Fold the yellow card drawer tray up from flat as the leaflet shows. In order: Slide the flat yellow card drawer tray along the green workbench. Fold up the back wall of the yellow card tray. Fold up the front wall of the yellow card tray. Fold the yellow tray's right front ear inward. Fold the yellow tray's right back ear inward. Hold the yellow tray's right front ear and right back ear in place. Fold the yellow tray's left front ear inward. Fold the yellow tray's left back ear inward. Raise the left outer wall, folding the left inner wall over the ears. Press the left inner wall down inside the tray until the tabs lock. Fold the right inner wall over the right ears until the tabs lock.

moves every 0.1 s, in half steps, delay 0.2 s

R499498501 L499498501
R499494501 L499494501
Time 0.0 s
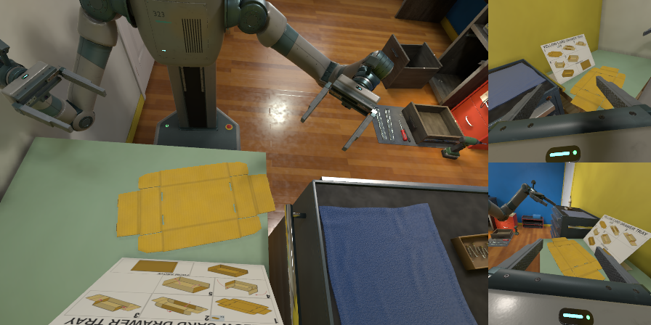C560 R407633358593519468467498405128e351701406 L566632350440530426422496562128e606672459

R499484501e501486499 L497484503e500486500
R497470503e501472501 L497470503e500472500
R497454503e501456501 L497452503e500454500
R498442504e497444497 L498440504e503442497
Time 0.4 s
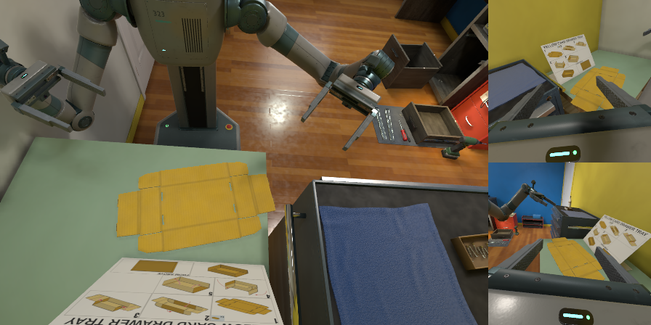C560 R407632358593519468467498405128e351700406 L566631350440530426422496562128e606671459

R500434503e496438493 L500432503e504436496
R499434501e496438493 L499432501e504436496
R499438501e499440496 L499436501e503440497
R497442503e501444499 L497440503e501442499
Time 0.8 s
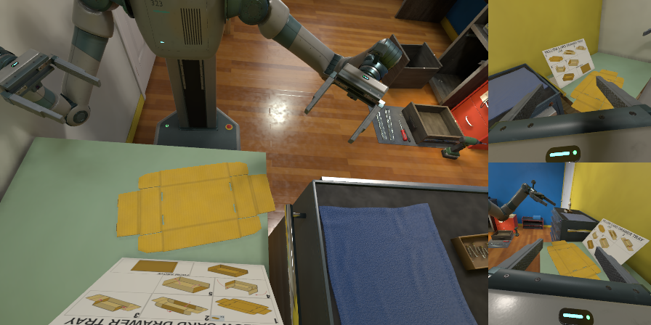C560 R407623358593519468467498405128e351692406 L566622350440530426422496562128e606663459

R497444503e503446500 L497442503e500444500
R497442503e501444499 L497442503e501444499
R499442501e500446500 L499442501e500444497
R499442501e500446500 L499442501e500444497
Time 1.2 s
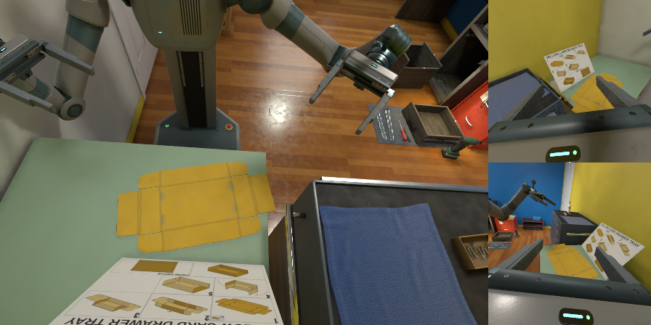C560 R407613358593519468467498405128e350682405 L566612350440530426422496562128e607653459

R499446501e501446501 L500444503e499446499
R498446504e503448503 L500444503e500446500
R498448504e504450504 L498448504e499448501
R498454504e508454509 L497454503e496454501
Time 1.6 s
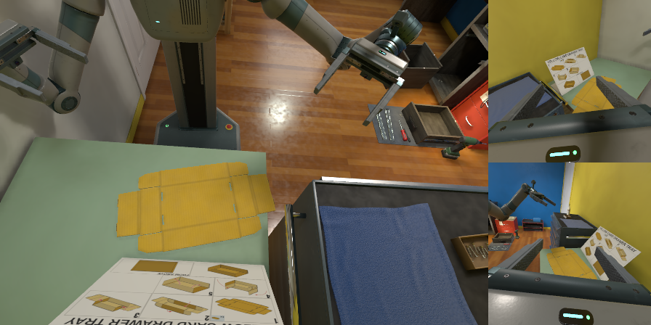C560 R407604358593519468467498405128e350673405 L566603350440530426422496562128e607644459

R499468501e508466509 L497468503e494466502
hold
hold
hold
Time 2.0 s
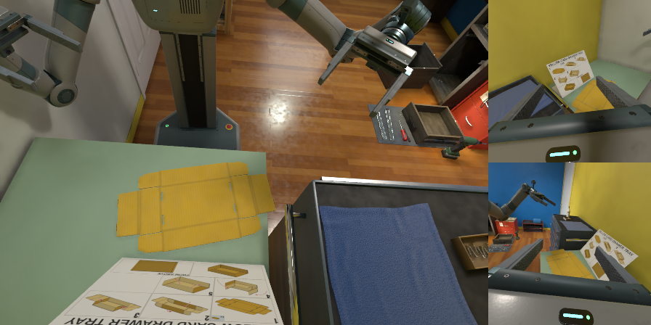C560 R407598358593519468467498405128e351665406 L566596350440530426422496562128e606637459

hold
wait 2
B497508509
B492522524
B487535538
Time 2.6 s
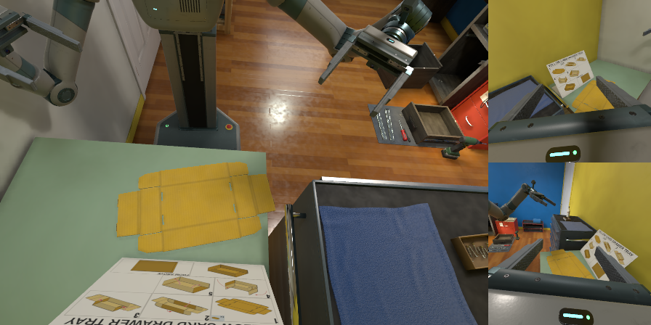C560 R407597358593519468467498405128e351664407 L566596350440530426422496562128e606636459

B485542545
B485540543
B489530532
B495514516
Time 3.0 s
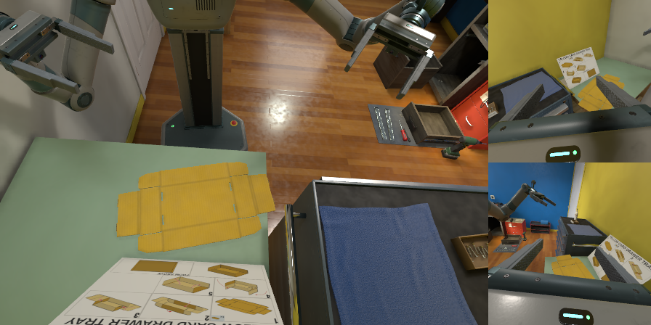C560 R431597360596519477477498403128e371664402 L591596367448530420416496554128e619636481

hold
hold
hold
hold
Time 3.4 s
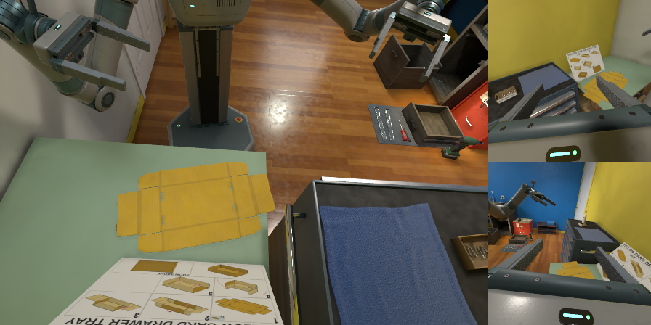C560 R447597362597519483483498402128e384664401 L605596379452530417413496549128e627635493

hold
hold
hold
hold
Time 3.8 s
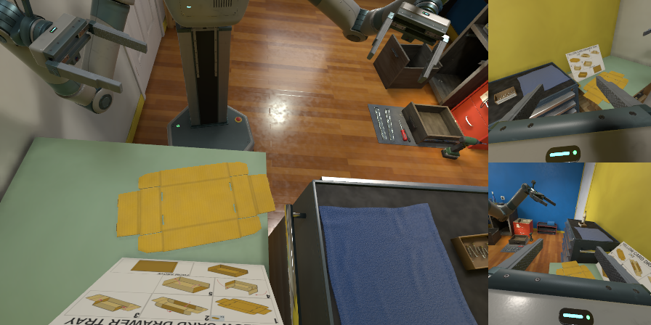C560 R446597362597519483483498401128e384664401 L605596379453530417413496549128e627636493

hold
hold
hold
R499518484498500504460e471496512 L479512492502502496460
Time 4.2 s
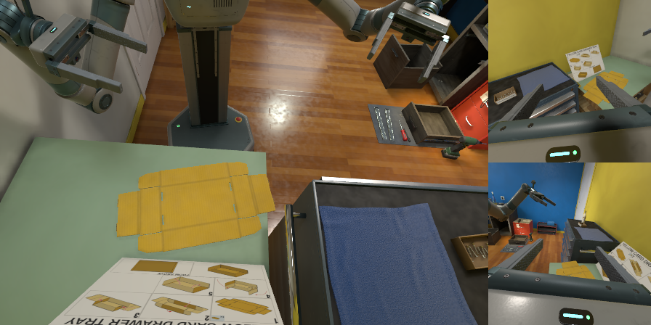C560 R446597362597519483483498402128e384664401 L605596379453530417413496549128e627636493

R499540463497498511460e461494516 L456526480505506493460
R499568439495496518460 L428546465508510488460
R500584422494496524460e466488507 L411558454508512485460
R502596412493496528460e460482503 L401566449509514484460
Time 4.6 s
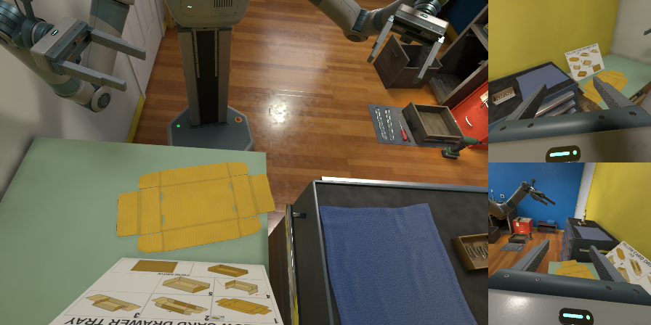C560 R447600360596521483483497401088e380664402 L602598378452532418413497550098e627636493

R502602409491496529460 L398568449511516482460
R502604409491496529466 L395568449511516482460
R501604408491496529500 L395570449511516482481e498502419
R501604408491496529500 L395572449511516482500e487514407
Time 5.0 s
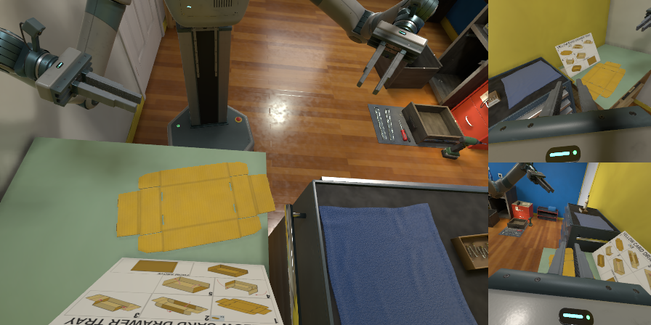C560 R447614346593534485487492401005e375661403 L588608369449540424417502556019e629633487

R503602407493496531500 L394570447511516482500e478524397
R504602408493494531500 L394570447509518484500
R504600408493494531500 L394570447509518484500
R501602408493494531500 L394570447509518484500
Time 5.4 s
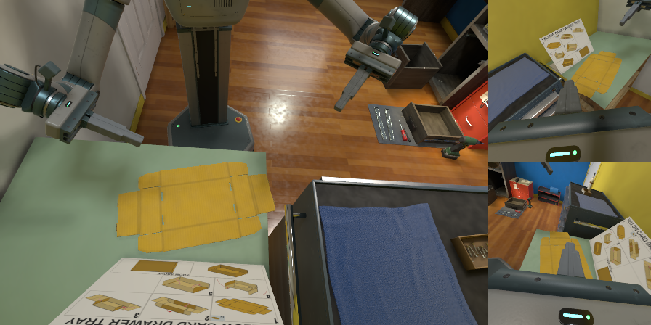C560 R448632331587547487492486401000e375659399 L571620360447550432423506564000e628634473

R501602408493494531500e527472452 L395568449509518484500
R503602407493492531500e534470448 L395568449511518485500
R504600408493492531500e539466444 L397570447511518485500
R504600408493490531500e542462441 L397570447511518485500
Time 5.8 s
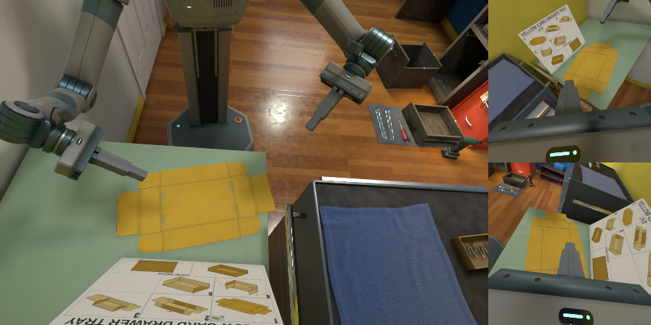C560 R448648315578561488500482402000e378654392 L554632351446559440431509572000e621639456

R505602410493490531500e547460442 L397570447511518485500
R509608420494490532500e554462444 L395568449511518485500
R514610434494490532500e558468451 L395570449509520486500
R517600456494490529500 L397568447509520486500
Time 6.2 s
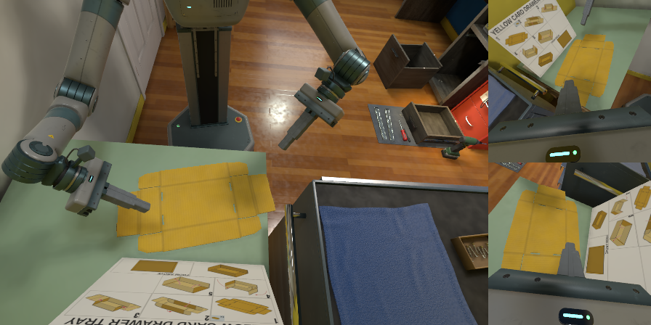C560 R449666300568573491509479403000e384649383 L537644342445567450439509579000e610643439

R519584473496492525500 L398570449509520486500
R512554487496496517500 L398568449511522485500
L398568449511522485500
L398568449512524487500
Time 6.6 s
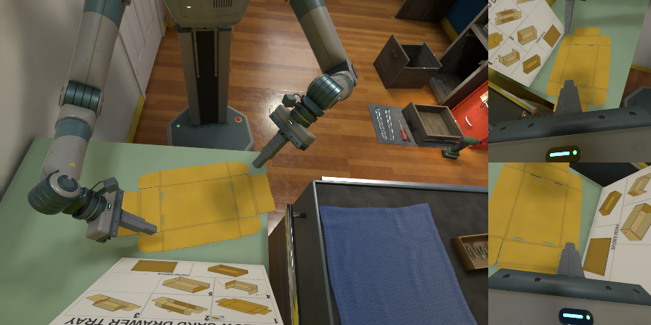C560 R452683291556583493519480404000e392644376 L520656333445574461450509586000e597645424

R500500503499500501500 L401572452512524487500e394488417
R500498503 L410582457514526485500
L424592466514528485500
L447590477512526487500
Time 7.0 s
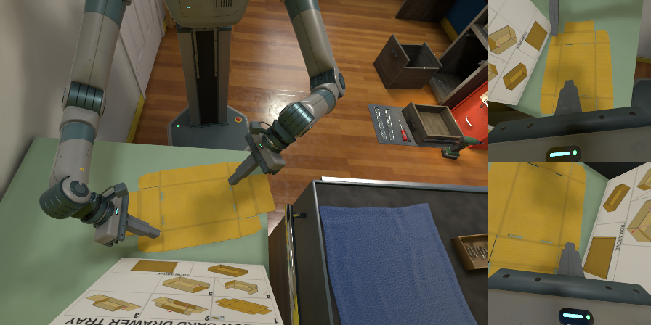C560 R452686290553585493520479404000e393644376 L503668324447580473462506592000e581643410

L469580490509520489500
L486552496505512493500
L496528501
L501508501500502500500
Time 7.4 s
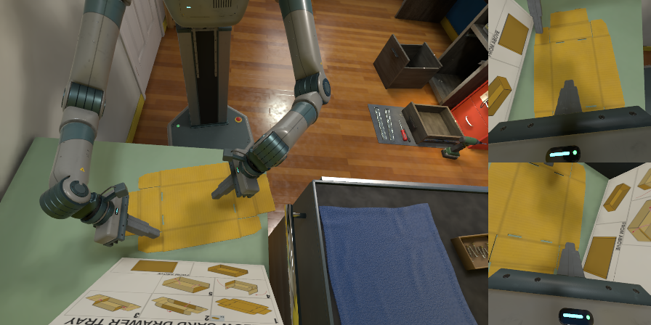C560 R452687290553585493520479404000e393645376 L492683319450586488477500597000e567641401

hold
hold
hold
hold
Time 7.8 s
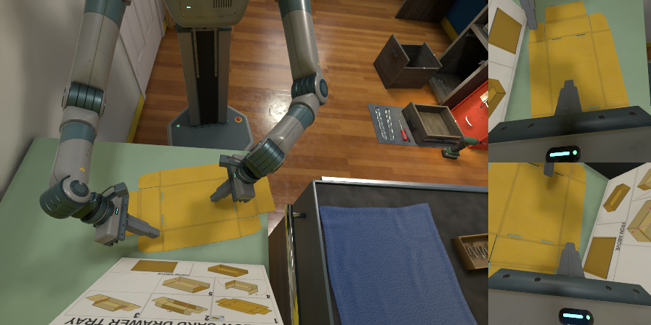C560 R452686290553585493520479404000e393645376 L492686319451587490480500598000e566640400

hold
R503494503 L501496504
R504494504
L501496504
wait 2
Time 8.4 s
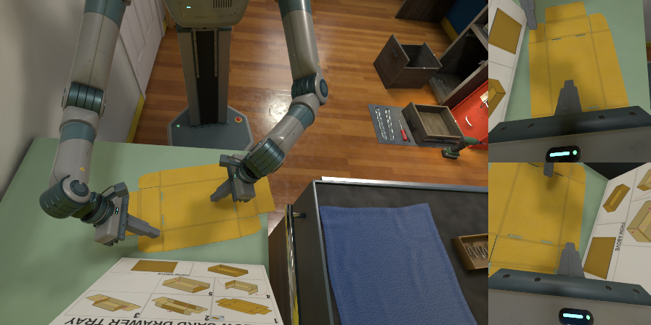C560 R453686290553585493520479404000e393645376 L492686319451586490480500598000e566641400

L501526501
L501550499
L503560500
L503548500
L501530501499500499500
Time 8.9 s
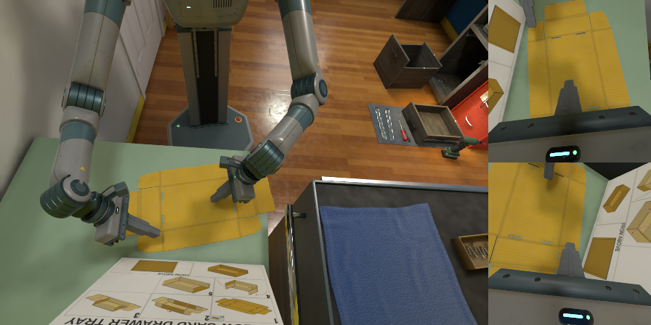C560 R453686290553585493520479404000e393645376 L492689319451586490480500598000e565642401

L497518503
L488510505
L477504510
L464504516
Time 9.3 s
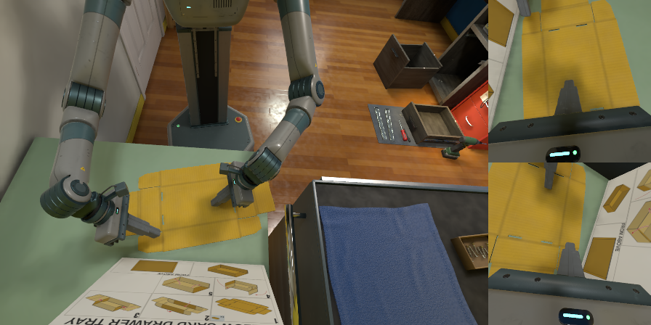C560 R453686290553585493520479404000e393645376 L492696319451587490480500598000e564643402

L451504520e470516503
L445504522
L441504524
L438504523
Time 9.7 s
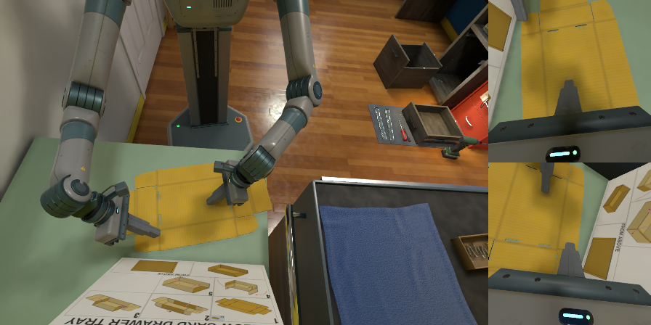C560 R453686290553585493520479404000e393645376 L487696320451587489479500598000e562644402

L438502523
L438504523
L438504523
L441504524
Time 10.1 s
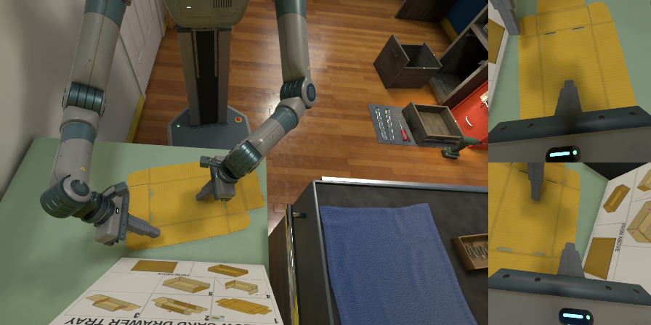C560 R453686290553585493520479404000e393645376 L478696324452587489479500598000e557647402

R503498503 L441504524
R514498504 L439504522
R529496506 L441502524
R539496508 L448504520
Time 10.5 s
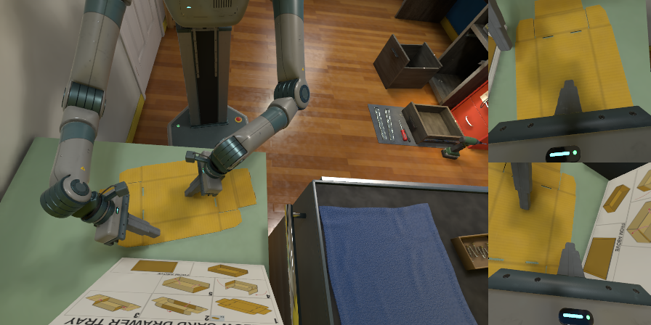C560 R453686290553585493520479404000e393645376 L468696327452587489479501598000e552648402

R542496508 L457502517
R531496507 L474502510
hold
hold
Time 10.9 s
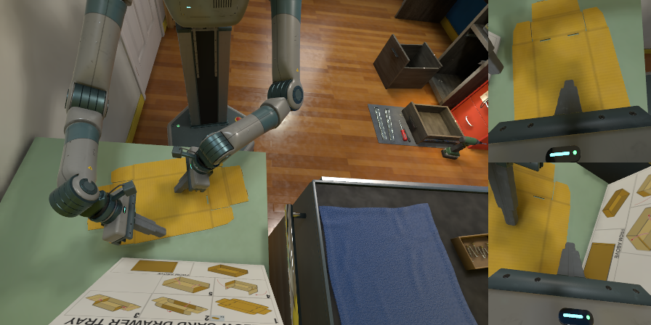C560 R458686291553585493520479404000e396645376 L460696330452587489479500598000e547648401

hold
hold
L499494501500498500500
R503502500 L499486499500496500500
R512522492500496500500 L496480490
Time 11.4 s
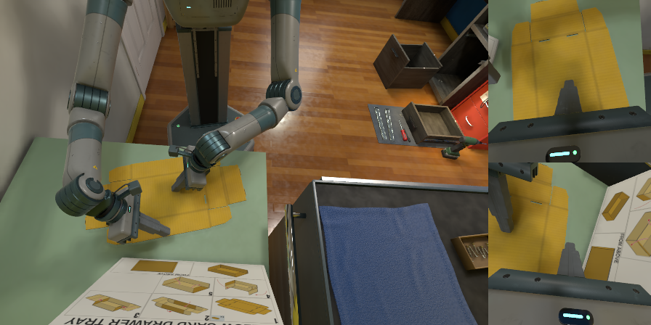C560 R460686291553585493520479404000e397645375 L458696331452587490480500598000e546648401

R519542486499494501500 L497478479499496501500e482488489
R519548486 L498492480
R513544491 L501510489
R507536496 L500518497
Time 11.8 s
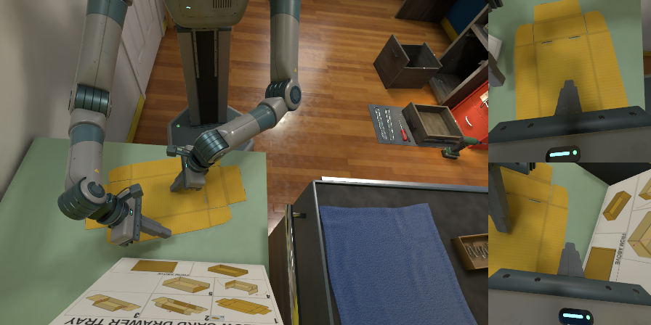C560 R461689290553585494522479405000e399645375 L457694329452587489478500597000e545647400

R503528500500500500500 L500518500
R500518508 L500516503
R498508515e504512507 L501516501
R496502522 L501518501
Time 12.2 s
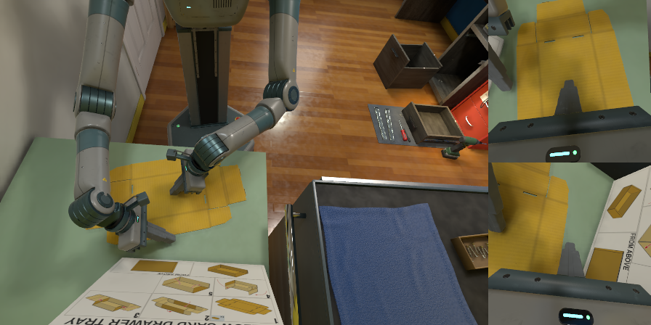C560 R463696289553585494523479405000e402645374 L457696327452587488477500597000e544648401

R494498524
R495494518
R498488515
R498482513508498503500
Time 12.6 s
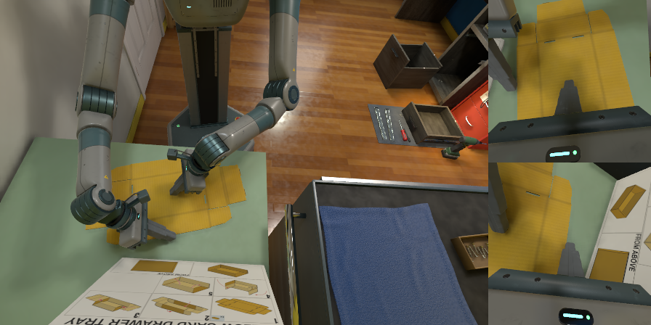C560 R462697291553585493523478405000e401647376 L457696327451586488477501597000e544648401

R498478513517498504500
R498474515527500506500
R498470518534500508500
R497466524531500507500
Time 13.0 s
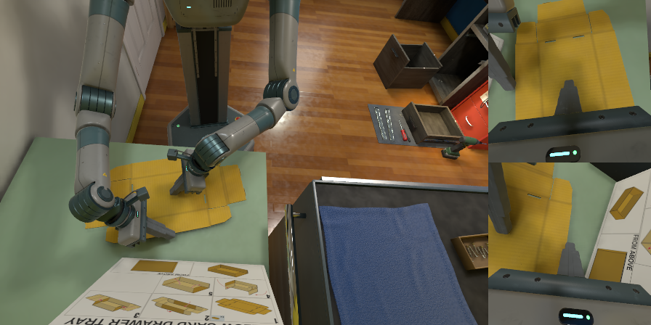C560 R462694292552585495523480405000e400647376 L457696328451586488477500597000e544648401

R497460530525498507500
R495460537517498504500
R492464542
R492472548
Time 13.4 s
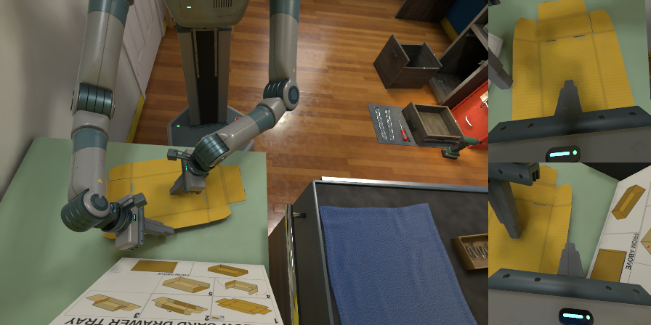C560 R461689294549587507523495403000e403640370 L457696328451586489477500597000e544648401

R490478552e479526521
R488486556e479530527
R488494559
R488504559e464524529
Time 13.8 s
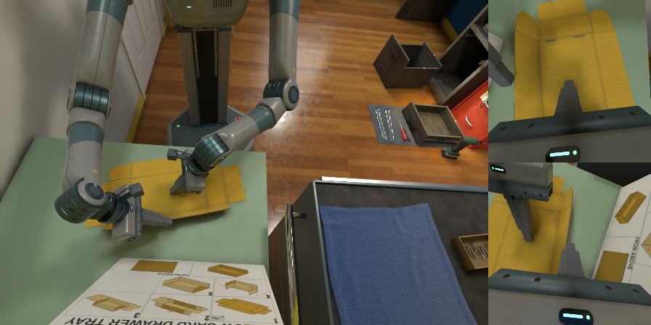C560 R460683299549587510523498403000e400641372 L457696328451586489477500597000e544648401

R487514557e456520529
R488524553e459520529
R490534549
R492538542
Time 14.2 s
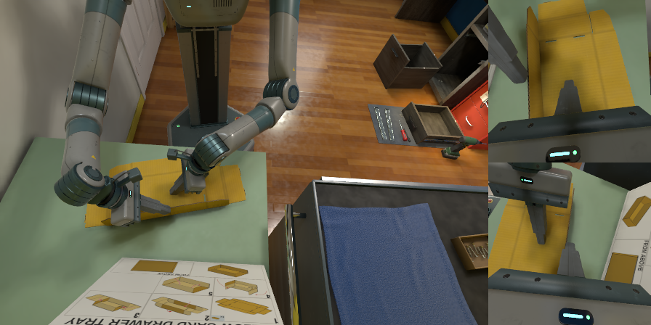C560 R458682308549586510523498403000e394646377 L457696328451586488477500597000e543648401

R492526536
R487488536e465500512
R480452544e446484508
R472452573
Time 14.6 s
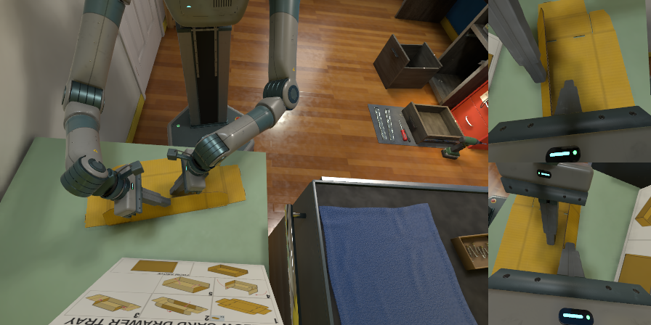C560 R457686315549586511523499403000e389649382 L457696328451586488477500597000e543648401

R469478603
R469510621
R469526627e430538589
R470534631e434538594
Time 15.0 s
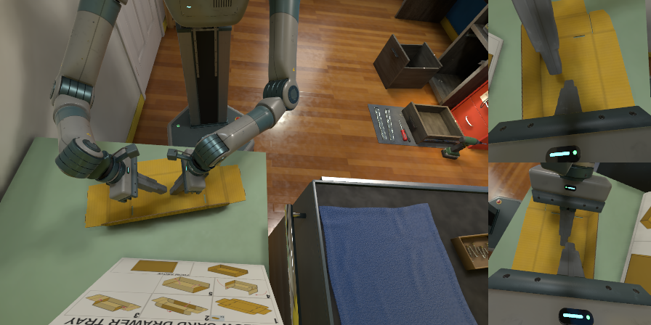C560 R453680325549587511523499403000e378649386 L457696328451586489477500597000e543648401

R470538631e436534600
R474542630e438530601
R477544625e443524599
R484546608
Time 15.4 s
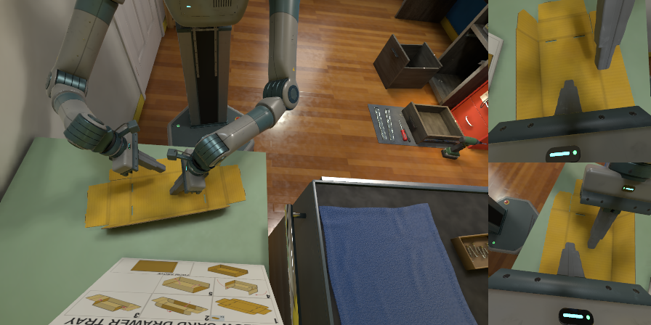C560 R448685346549587511523499403000e367656402 L457696328451586488477500597000e543648401

R490546582
R496542547
R499536520
R504522496
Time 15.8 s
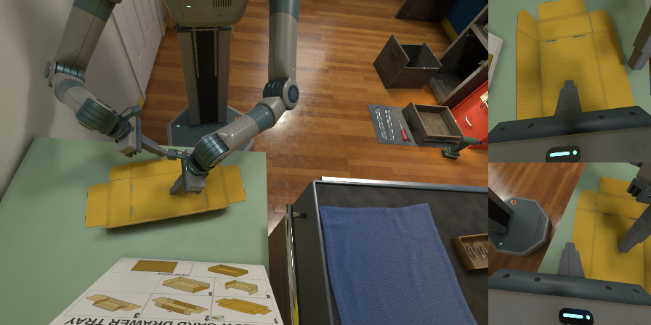C560 R444693364549587511523499403000e358659417 L457696328451586488477500597000e543648401

R507510483
R509502474
R507500469
R507494475
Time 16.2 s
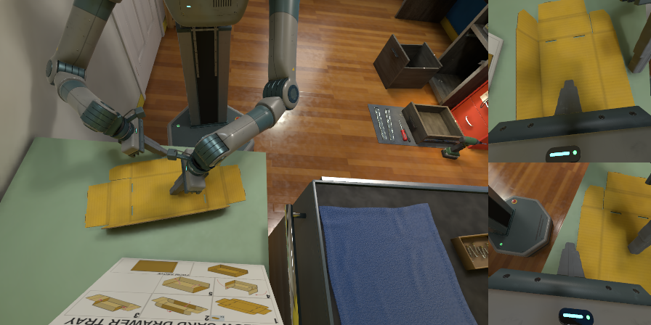C560 R444697365549586512524500403000e358660419 L457696328451586488477500597000e543648401

R507488481
R506480486
R506474489
R506466486
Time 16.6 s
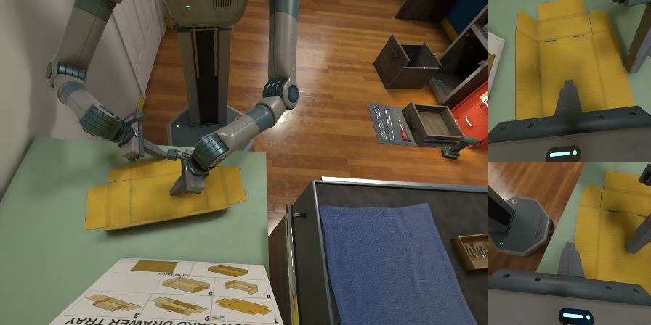C560 R445697362548587513524501403000e360660416 L457696327451586487477501597000e543648401

R507462483e510496481
R508458479
R509456474
R512458465
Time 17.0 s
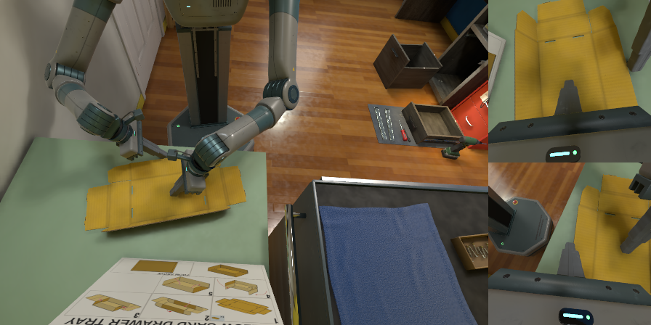C560 R445693361548587513524502403000e360659414 L457696326451586487477502597000e544648401

R512460460
R515468454
R517474450
R516484446
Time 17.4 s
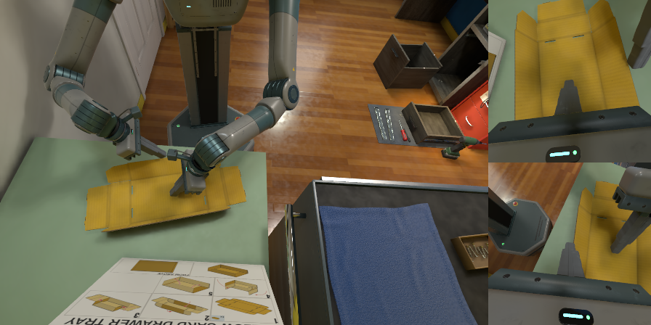C560 R446686357548587513524502403000e362657409 L457696326451586487477502597000e544648401

R517492444
R516504446
R516508448
R514516453
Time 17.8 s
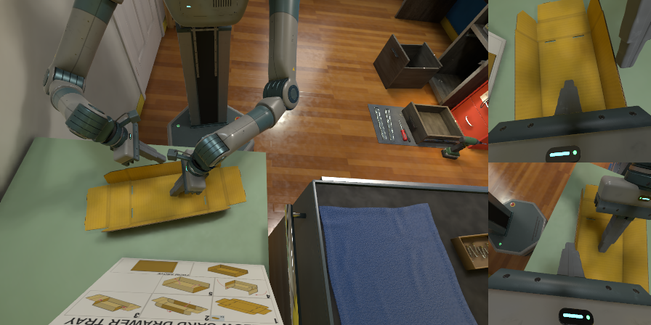C560 R448683349548587513524501403000e365655402 L457696326451586487477502597000e544648401

R514522455e532504479
R512526462
R505522469
R478492482
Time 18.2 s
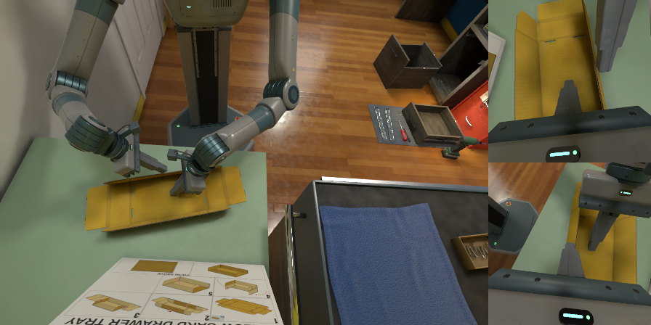C560 R450684341549586512524500403000e370654397 L457696326451586487477502597000e544648401

R444460491e455464495
R409444500e418442504
R392446511
R384464523
